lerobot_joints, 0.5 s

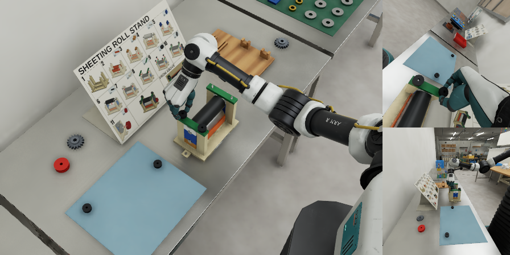R joints 39 33 62 62 -95 -73, 524 -405 158, 0 -1 -100, 44 90 -1, 12, tips 15 27 124, 15 64 125, 7 45 63, -10 42 56, -22 42 51. Torso joints 451. Base. Camera 246 351 1233, 18 -54 -82, -95 -31 0
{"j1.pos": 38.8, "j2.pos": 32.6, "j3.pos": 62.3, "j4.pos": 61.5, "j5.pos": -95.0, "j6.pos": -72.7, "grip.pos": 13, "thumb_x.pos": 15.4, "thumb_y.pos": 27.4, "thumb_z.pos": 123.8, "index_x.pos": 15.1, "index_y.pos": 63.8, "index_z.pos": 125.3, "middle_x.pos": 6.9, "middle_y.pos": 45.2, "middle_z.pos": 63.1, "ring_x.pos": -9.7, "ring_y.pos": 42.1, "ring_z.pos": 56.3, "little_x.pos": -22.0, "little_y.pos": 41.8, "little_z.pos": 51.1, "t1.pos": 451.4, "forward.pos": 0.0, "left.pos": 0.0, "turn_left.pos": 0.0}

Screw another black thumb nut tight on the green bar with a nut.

{"j1.pos": 38.0, "j2.pos": 32.8, "j3.pos": 62.8, "j4.pos": 61.9, "j5.pos": -94.4, "j6.pos": -72.3, "grip.pos": 0, "thumb_x.pos": 17.6, "thumb_y.pos": 50.5, "thumb_z.pos": 116.8, "index_x.pos": 18.5, "index_y.pos": 40.0, "index_z.pos": 116.5, "middle_x.pos": 6.9, "middle_y.pos": 45.2, "middle_z.pos": 63.0, "ring_x.pos": -10.7, "ring_y.pos": 43.1, "ring_z.pos": 56.3, "little_x.pos": -21.4, "little_y.pos": 41.0, "little_z.pos": 51.6, "t1.pos": 451.4, "forward.pos": 0.0, "left.pos": 0.0, "turn_left.pos": 0.0}
